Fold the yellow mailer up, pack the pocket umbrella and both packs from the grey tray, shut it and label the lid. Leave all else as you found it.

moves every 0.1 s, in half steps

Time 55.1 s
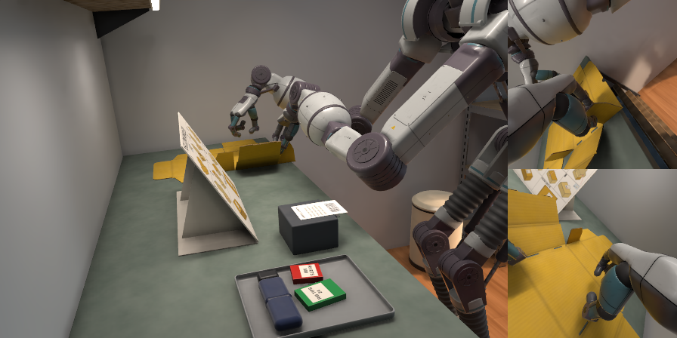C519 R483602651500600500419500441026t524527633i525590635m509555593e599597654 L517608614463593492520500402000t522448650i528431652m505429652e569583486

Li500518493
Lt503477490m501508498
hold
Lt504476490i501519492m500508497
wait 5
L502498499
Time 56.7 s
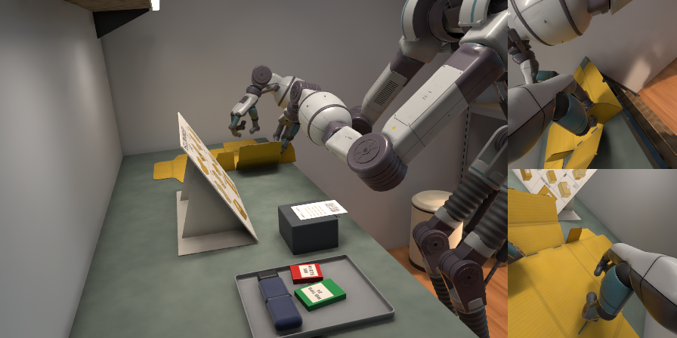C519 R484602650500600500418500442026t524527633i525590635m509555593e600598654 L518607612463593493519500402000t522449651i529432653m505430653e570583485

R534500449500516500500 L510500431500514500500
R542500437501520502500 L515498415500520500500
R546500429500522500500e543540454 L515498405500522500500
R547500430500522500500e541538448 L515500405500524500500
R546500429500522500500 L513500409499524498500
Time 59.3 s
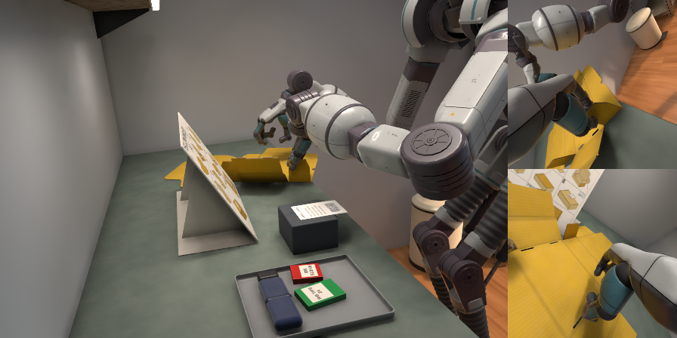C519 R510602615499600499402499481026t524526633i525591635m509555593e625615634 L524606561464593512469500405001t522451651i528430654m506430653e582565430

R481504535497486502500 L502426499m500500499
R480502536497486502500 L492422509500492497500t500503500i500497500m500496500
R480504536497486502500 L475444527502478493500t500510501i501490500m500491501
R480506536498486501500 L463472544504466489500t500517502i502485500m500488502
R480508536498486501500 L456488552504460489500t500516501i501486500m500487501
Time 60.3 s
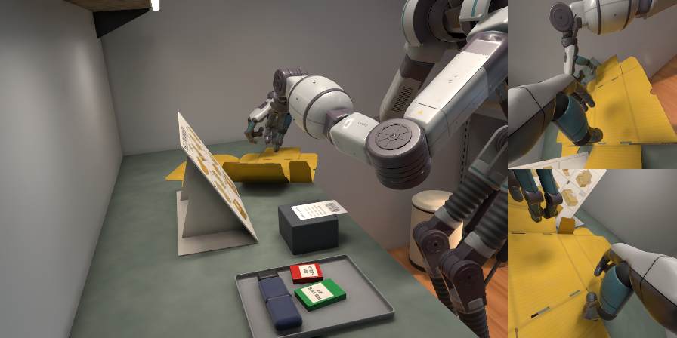C519 R500605632497600495410495457026t524526633i525591635m509555593e619608649 L509591577475597502517506402057t521481653i530403655m506403655e569567450

R480510533498486501500 L445516537505460491500
R480510533498486501500 L445522533504460492500t500501500
R481508535497486502500 L442528527504460492500
R481510535497486502500 L443532521504462492500e492516549
R483512533498486501500 L443536514505462491500
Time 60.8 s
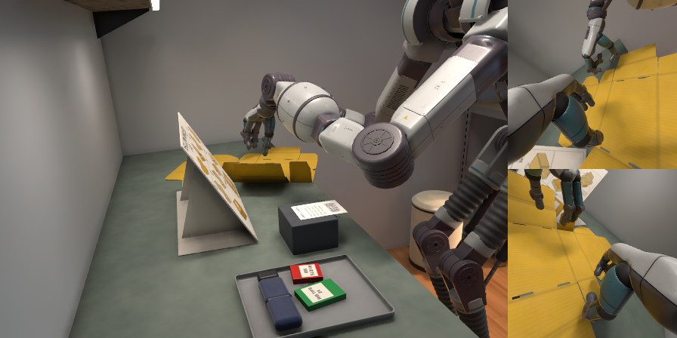C519 R495608640497600493416493446026t524526633i525591635m509555593e616605654 L496597585484599498550507413062t521483653i530401655m506401655e566571464

R482516532498486501500 L443540509503460490500
R482518532498486501500 L446544506503460490500
R482520529497486502500 L446544506504460492500
R485524527498486501500 L448546505504460492500
R490526520498486501500 L457544503504460492500
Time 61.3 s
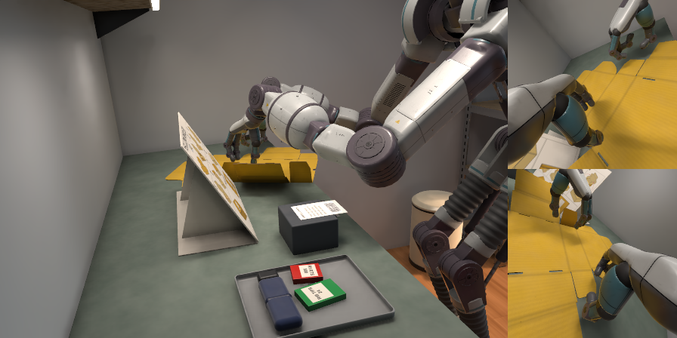C519 R491612648497600491423492436026t524526633i525591635m509555593e612601659 L482607587495600498576503436062t521483653i530401655m506401655e566576476

R493524513498486501500 L471538502504460492500
R496514505498490501500 L483526501502468493500
R498506501 L493514501
L498506497500496500500
L502502499
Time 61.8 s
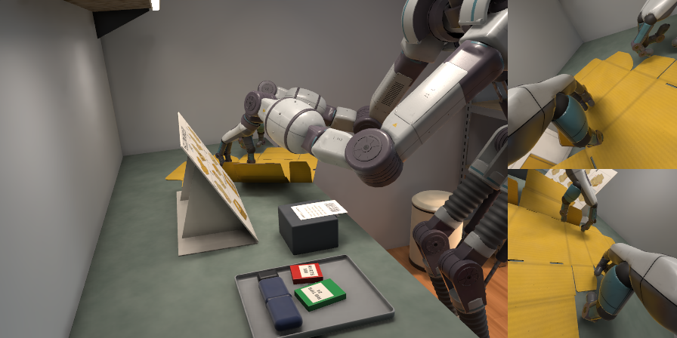C519 R490616650497599490428491431026t524526633i525591635m509555593e611600660 L478612587500600500588500453062t521483653i530401655m506401655e567579482

hold
R498502501500498500500 L502504499
R487516500500494500500 L501518492500494500500
R475530497500488500500 L502532483500488500500e513514490
R476534496500490500500 L502538486500490500500e514514492
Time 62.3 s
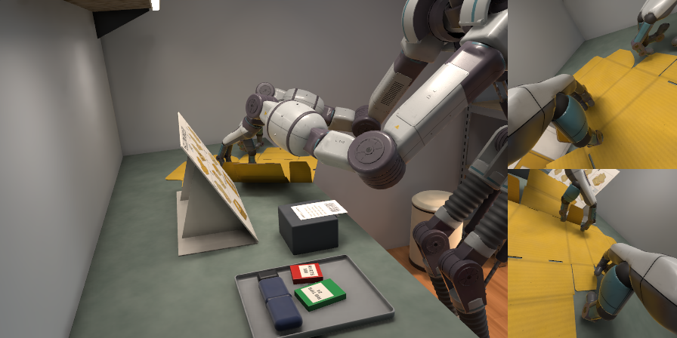C519 R488619649497599490431491428026t524526633i525591635m509555593e608599660 L479615586500600500590500456062t521483653i530401655m506401655e569581481

R486526495 L499534493e509510495
R495512491 L500524497
R498508484
R492502481 Lt500499500
R492504481
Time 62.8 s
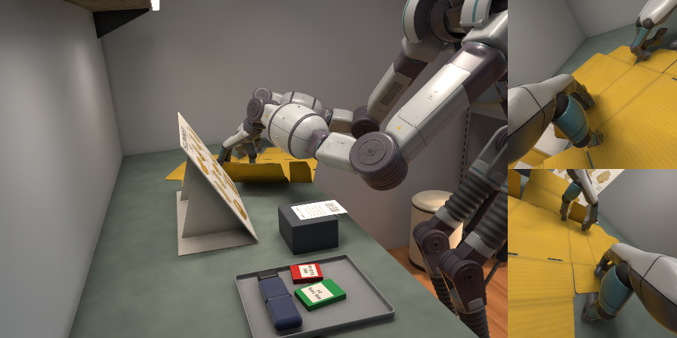C519 R486622646497599490433491427026t524526633i525591635m509555593e607599658 L479617585500600500591500458063t521484653i530401655m506401654e569581481

R495502486
hold
Rt502502499 Lt501498500
Rt503502499 Li501500500
Rt503503499 Lt501498501m500499501
R495504494t504503498
Lt501497501
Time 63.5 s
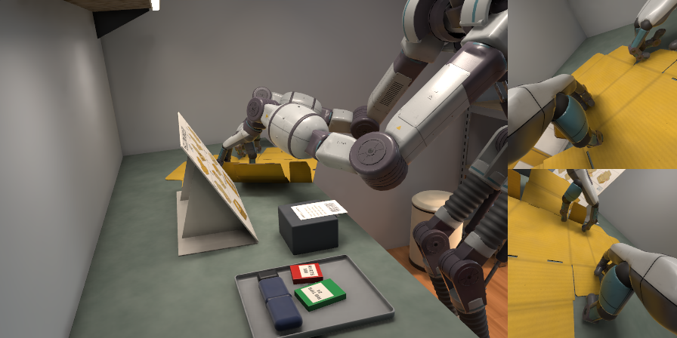C519 R486622646497599490433491427028t522524634i525591635m509555593e607599658 L479617585500600500591500458063t521484653i530401654m506401654e569581481

Rt504504498
R495500491t504504498
R495498491
R495496491t504505498
R495496491
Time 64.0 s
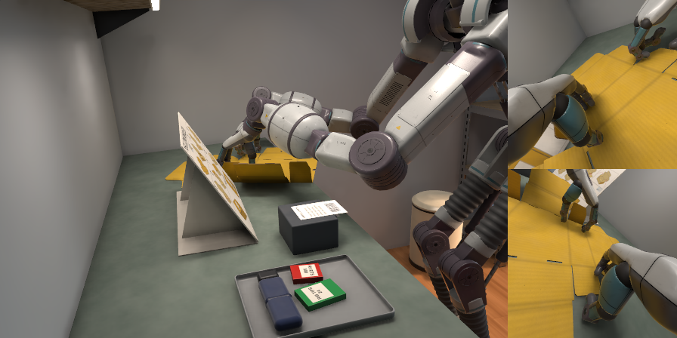C519 R486621646497599490433491426028t523524634i525591635m509555593e606599658 L479617585500600500591500458062t521484654i530401654m505401654e569581481

R497496490t505505497e497504490 Lm501498501
R497494490 Li500500501
R496492488496500501500t505506497
R494488489491500502500 Lt502497500
R494486489482502503500 Lt503497500i500499500
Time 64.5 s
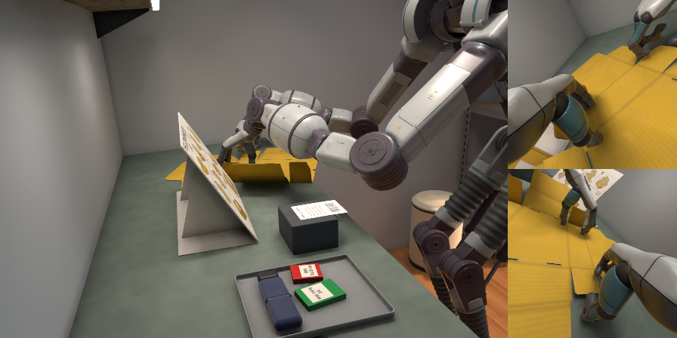C519 R486618645497599487434488426027t524525633i525591635m509555593e606599657 L479617585500600500591500458062t520484654i530401655m506401655e569581481

R495482486475502504500
R495480484469502506500 Lm500499500
R491476479466502506500
R490476475466502506500t504504500 Lt504496500
R490476467474502505500 Lm500499500
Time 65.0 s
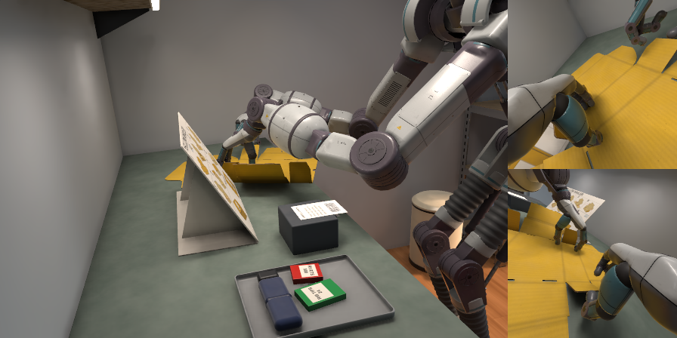C519 R485610642492593464434468432024t526528630i525591635m509555593e604601654 L479617584500600500591500458063t520484653i530401655m506400655e569581481

R488478461
R487478454t501501502 Lt505497500i500499500
R486482450t500499503
R486494450t499497504e491508472
R485510448t499496504e493510465
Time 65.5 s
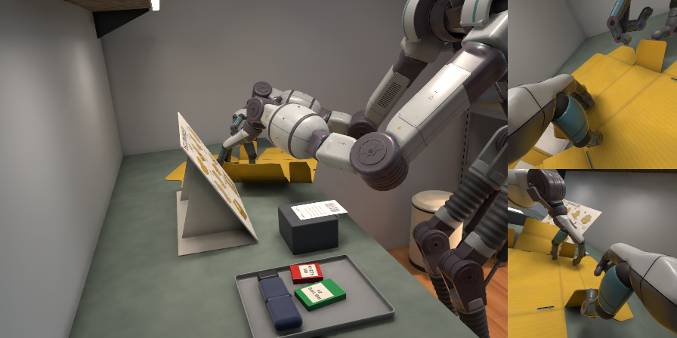C519 R483603631490591459434463434021t527531631i525591635m509555593e602602649 L479617584500600500591500458063t520483653i530401655m506400654e569581481

R485528445503502498500t498495504 Lt505496500
R484536447514504495500t498496502 Li500500499m499500500
R483532452519510492500t498497501
R484530459523516490500 L501524502
R487534467523518490500t499499500 Lt506496500
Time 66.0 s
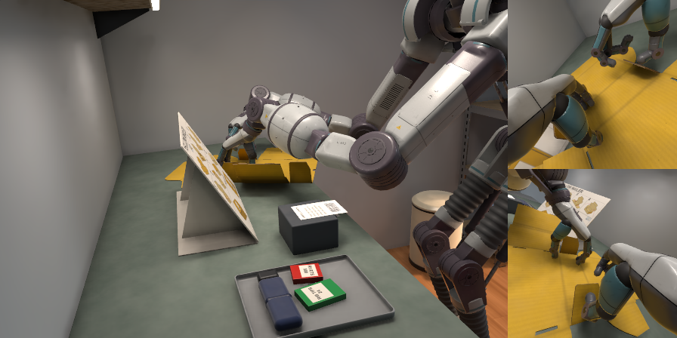C519 R479610620493595470428474435027t524525635i525591635m509555593e602604643 L479617585500600500590500457063t520484653i530401654m506400654e569581481

R488540479524520492500t499500499 Li500500501m500500501
R490542487524518492500
R494538495522514493500t499501499
R495530496516508495500 Lm500500501
R496524498510504497500t500501499 Lt505496501
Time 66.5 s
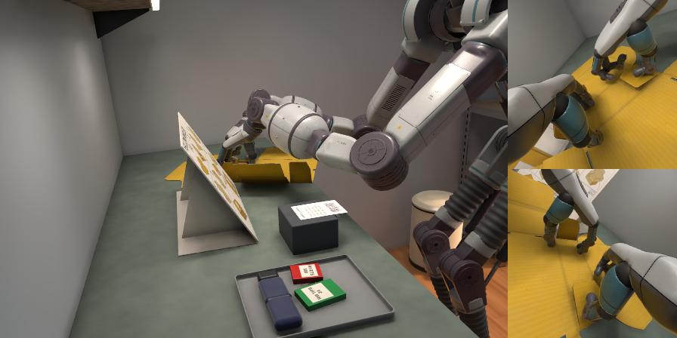C519 R478619617497599489419491442027t523526634i525591635m509555593e603605641 L479617585500600500590500457062t522483653i530401655m506401654e569581481

R496506498506500501500
R498480501503494500500e491496502 Lm500500501
R501460507501488502500 L501524502500498500500
R504448515500484500500t501500500
R506454528500484500500 Li501499500
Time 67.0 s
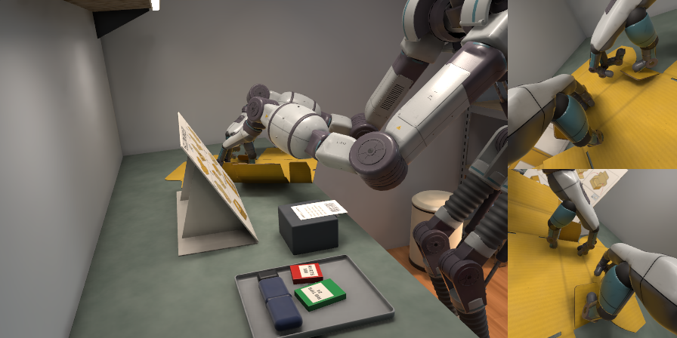C519 R479613618497600492423493437026t524526633i525591635m509555593e600603643 L479617585500600500591500458062t522483653i530401655m506401655e569581481

R509464541498484501500
R511478550498484501500
R511488547500484500500
R507496535499488498500
R502502519499494498500 Lt504496500i499500500
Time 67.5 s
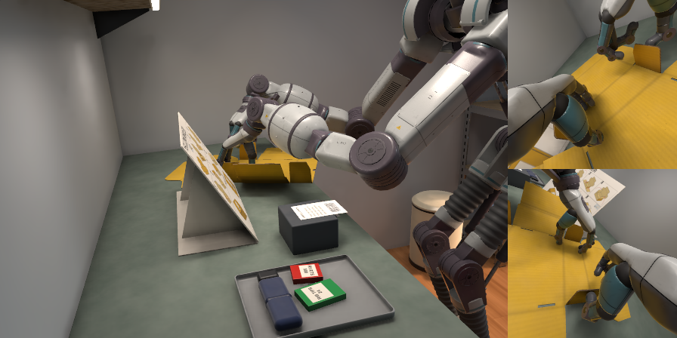C519 R482607628497600492432492427026t524526633i525591635m509555593e599599652 L479617585500600500591500458062t522483653i531400655m506401655e569581481

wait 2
R497502500
Li500501500
Lt504497500
R496506501
R494506502
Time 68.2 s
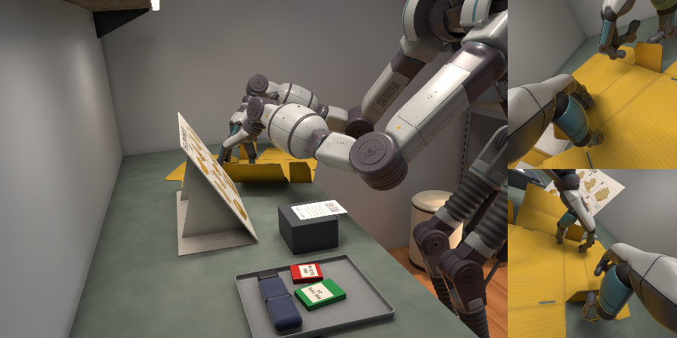C519 R482607629498600491433492427026t524526633i525591635m509555593e599598652 L479617585500600500591500458062t522483653i530401655m506401655e569581481

Lm501500500
Lt503496500
hold
Lm499500500
R497500500
R497476500
R504454502e488492504 L503520500
